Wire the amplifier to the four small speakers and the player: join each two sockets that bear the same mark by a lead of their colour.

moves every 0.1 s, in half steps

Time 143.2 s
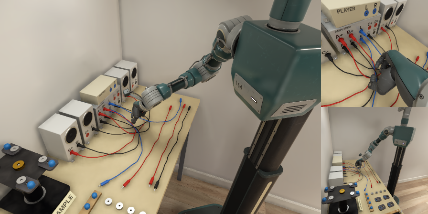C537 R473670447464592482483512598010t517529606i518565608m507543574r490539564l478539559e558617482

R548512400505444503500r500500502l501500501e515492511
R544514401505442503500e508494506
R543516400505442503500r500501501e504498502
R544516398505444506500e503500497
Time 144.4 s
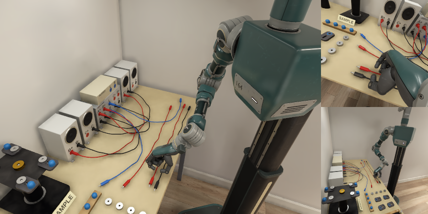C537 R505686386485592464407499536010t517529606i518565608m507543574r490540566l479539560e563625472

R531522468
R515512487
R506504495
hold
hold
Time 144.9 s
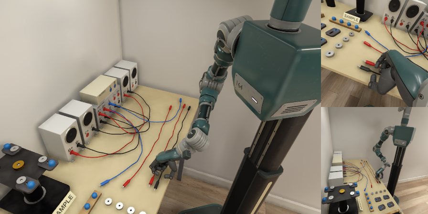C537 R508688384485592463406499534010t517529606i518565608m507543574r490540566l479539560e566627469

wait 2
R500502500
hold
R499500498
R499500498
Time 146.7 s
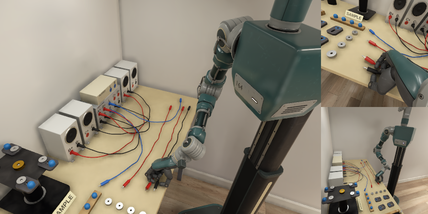C537 R503694379485592464406498535009t517529606i518564607m507543574r490540566l479539560e563630463

hold
hold
R500502497i499501501
hold
Rt500502501i500498501
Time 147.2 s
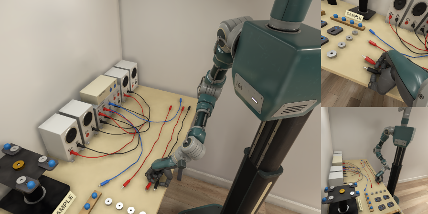C537 R503694379485592464406498534009t517529606i518564608m507543574r490540566l479539560e563630462

R500504497t500505500i500495500
hold
Ri500495500
Rt500502500i500495500
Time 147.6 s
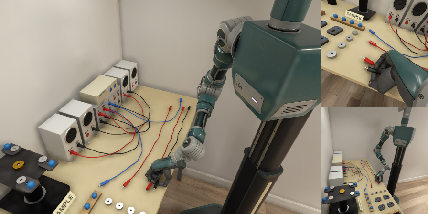C537 R503694379485592464406498535003t517534606i518560608m507543574r490540566l479539560e563630462

R503502497t500499500i500498500
R502500496t501501499i501497498m500500499r500500499l500500499
R499492498t501506497i501493496m500500497r500500497l500500497
R493480504t501509496i502491496
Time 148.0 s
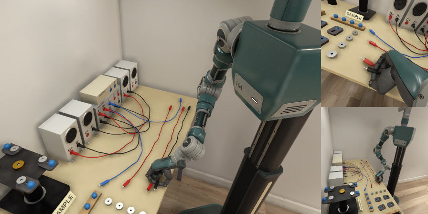C537 R503694378485592464406498534002t518534606i519558607m507543573r490540565l479539559e563630462

R482460519499504498500t500507497i501493497m500500497r500500497
R472444535499508498500t500504499i500496499m500500497r500500497l501501498
R468436554500516497500t500503499i500497499m500500497l501501498
R468440570500524497500m500500497r500500497l501501498e491470548
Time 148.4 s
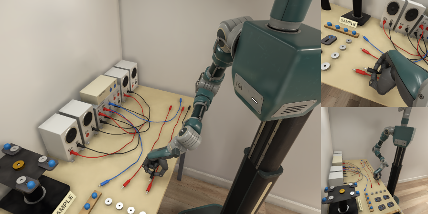C537 R498684385484592464408499540001t517534606i518557607m507543569r490540561l479540556e561627468

R471450583499528496500m500500497r500500497l500500498
R475462588497530497500m500500497l500500498
R478470588497532497500m500500497r500501498l500500498
R481476588497534497500m500501498l500501498e505466543
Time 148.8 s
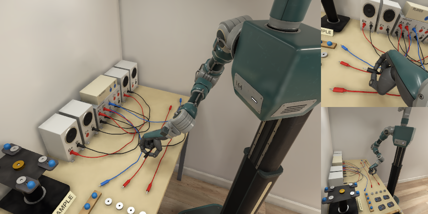C537 R492675403479592466419503558001t517534606i518557608m507543565r491540558l479540553e562620477

R482482587496534495500e503464540
R482486587496534495500m500501499r499501499e506466537
R486490584496536495500e509468532
R487490583497536497500e509470529
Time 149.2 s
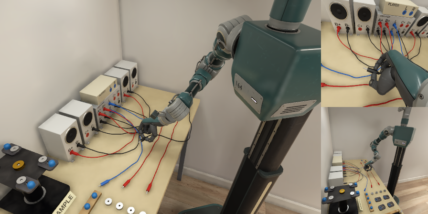C537 R488672421474591469435507576002t517534606i518557608m507544564r490541557l479541552e563614485

R487492583497536497500e509470526
R490494583497536497500e511470525
R490496583497536497500e510472523
R489498581496536498500e510474521
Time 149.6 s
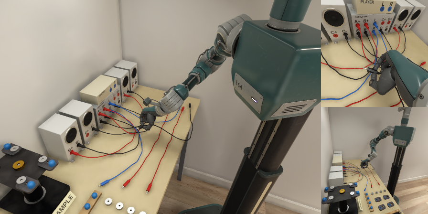C537 R486670439468591474456511589002t517534606i518557608m507544564r490541557l478541552e565608490

R487500583496536498500e509478516
R487500583496536498500e509480513
R484500583496536498500e508484512
R481502582494536500500e505488509
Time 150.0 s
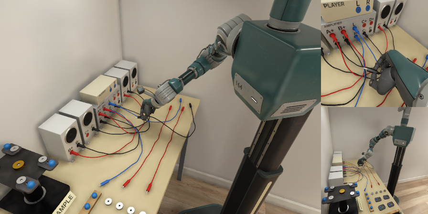C537 R482670456463591479480515597002t517534606i518557608m507544564r490541557l478541552e567604493

R480506584494536500500e502492506
R478508585494536500500e498496501
R476510585497534500500e494500500
R470514584497532500500e489506496
